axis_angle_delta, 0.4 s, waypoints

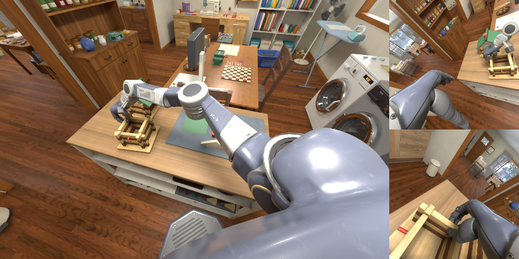R 697 72 128, 3 4 -100, 58 81 5, 11, tips 16 33 125, 24 59 126, 7 59 126, -10 43 56, -22 42 51. L 465 307 427, 0 0 -100, -100 0 0, 96, tips 15 12 123, 21 -106 124, 4 -106 125, -13 -107 122, -28 -104 102. Base. Head -28 51. Camera 102 -34 644, 55 -30 -78, -47 -88 0

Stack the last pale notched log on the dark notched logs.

right position: 0.0 0.0 -0.1; gripper: 1.4; thumb: 0.0 -0.2 0.0; index: 0.0 0.2 0.0; middle: 0.0 0.2 0.0; ring: 0.0 0.0 0.0; little: 0.0 0.0 0.0
left position: 0.0 0.0 0.0
base: 0.0 0.0 0.0
head: 0.1 -0.1
